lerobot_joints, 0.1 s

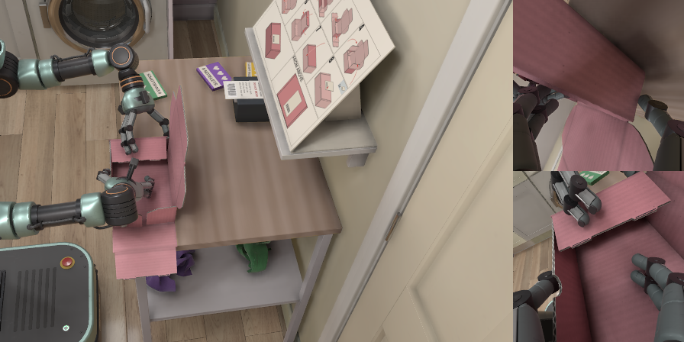R joints -8 -8 106 46 -93 26, 380 -14 838, 6 80 -59, 93 -26 -26, 82, tips 0 -50 146, 12 49 147, -12 49 146. L joints -3 4 105 57 -84 -137, 448 74 864, 22 -79 -57, 82 47 -33, 105, tips 0 60 146, 12 -66 145, -12 -60 147. Torso joints 734. Base. Camera 421 -941 1967, 20 62 -76, 98 -19 10
{"right_j1.pos": -8.4, "right_j2.pos": -7.6, "right_j3.pos": 105.8, "right_j4.pos": 46.3, "right_j5.pos": -92.9, "right_j6.pos": 25.9, "right_grip.pos": 65, "right_thumb_x.pos": 0.0, "right_thumb_y.pos": -50.3, "right_thumb_z.pos": 145.7, "right_index_x.pos": 11.5, "right_index_y.pos": 49.4, "right_index_z.pos": 146.8, "right_middle_x.pos": -11.5, "right_middle_y.pos": 49.2, "right_middle_z.pos": 146.3, "left_j1.pos": -2.7, "left_j2.pos": 4.4, "left_j3.pos": 104.6, "left_j4.pos": 56.5, "left_j5.pos": -83.6, "left_j6.pos": -136.8, "left_grip.pos": 83, "left_thumb_x.pos": 0.0, "left_thumb_y.pos": 59.6, "left_thumb_z.pos": 145.9, "left_index_x.pos": 11.5, "left_index_y.pos": -65.8, "left_index_z.pos": 145.3, "left_middle_x.pos": -11.5, "left_middle_y.pos": -59.6, "left_middle_z.pos": 146.7, "t1.pos": 733.9, "forward.pos": 0.0, "left.pos": 0.0, "turn_left.pos": 0.0}

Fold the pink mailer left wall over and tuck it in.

{"right_j1.pos": -7.3, "right_j2.pos": -7.2, "right_j3.pos": 102.5, "right_j4.pos": 46.2, "right_j5.pos": -93.0, "right_j6.pos": 26.6, "right_grip.pos": 70, "right_thumb_x.pos": 0.0, "right_thumb_y.pos": -44.5, "right_thumb_z.pos": 145.7, "right_index_x.pos": 11.5, "right_index_y.pos": 49.7, "right_index_z.pos": 146.8, "right_middle_x.pos": -11.5, "right_middle_y.pos": 73.8, "right_middle_z.pos": 143.4, "left_j1.pos": -3.8, "left_j2.pos": 2.4, "left_j3.pos": 107.6, "left_j4.pos": 48.7, "left_j5.pos": -84.7, "left_j6.pos": -125.9, "left_grip.pos": 70, "left_thumb_x.pos": 0.0, "left_thumb_y.pos": 60.9, "left_thumb_z.pos": 145.7, "left_index_x.pos": 11.5, "left_index_y.pos": -56.3, "left_index_z.pos": 146.6, "left_middle_x.pos": -11.5, "left_middle_y.pos": -54.6, "left_middle_z.pos": 146.7, "t1.pos": 732.6, "forward.pos": -0.1, "left.pos": 0.1, "turn_left.pos": 0.0}
